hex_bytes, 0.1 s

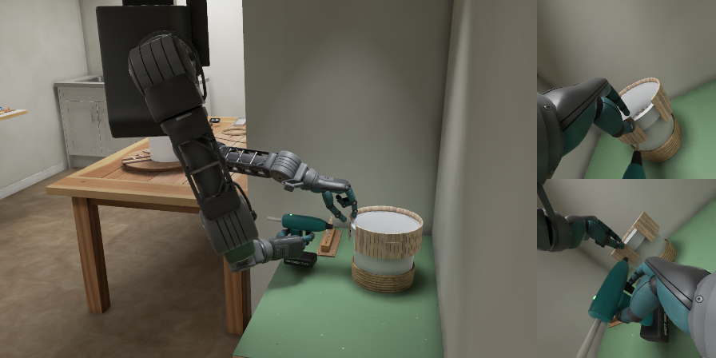R 80 618 1364, 34 7 94, 94 2 -35, 34, tips 14 15 124, 14 84 125, 6 45 63, -10 43 56. L 215 546 1318, 43 90 -9, -89 43 11, 6, tips 15 -32 124, 16 -62 125, 6 -43 71, -10 -40 65. Camera 735, 0 31 95, 100 2 0

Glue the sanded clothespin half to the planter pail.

800800800800800800CDE8008008008008008008008008008008008007EE7CE7977E37FF800E6A800800800800800800800800800800802811
